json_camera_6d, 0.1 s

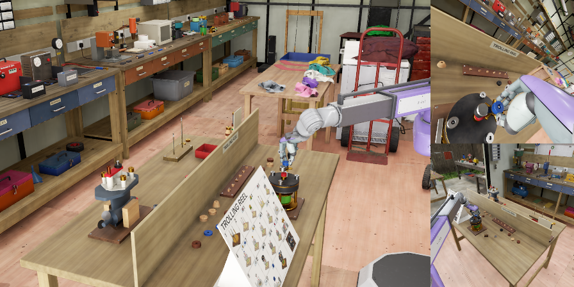R 278 68 1815, 0 93 37, -44 -33 83, 18, tips 8 32 121, 24 66 123, 6 65 122, -8 29 71, -17 30 63. Base. Camera 907, 0 -93 -36
{"arm": {"position": [0.278, 0.068, 1.815], "rotation": [-0.898, 0.159, -0.411, -0.440, -0.332, 0.834], "gripper": 0.018, "thumb": [0.008, 0.032, 0.121], "index": [0.024, 0.066, 0.123], "middle": [0.006, 0.065, 0.122], "ring": [-0.008, 0.029, 0.071], "little": [-0.017, 0.030, 0.063]}, "base": [0.000, 0.000, 0.000]}

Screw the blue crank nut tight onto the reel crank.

{"arm": {"position": [0.276, 0.069, 1.814], "rotation": [-0.896, 0.161, -0.413, -0.443, -0.329, 0.834], "gripper": 0.033, "thumb": [0.016, 0.023, 0.122], "index": [0.024, 0.071, 0.123], "middle": [0.007, 0.071, 0.123], "ring": [-0.009, 0.030, 0.074], "little": [-0.017, 0.032, 0.067]}, "base": [0.000, 0.000, 0.000]}
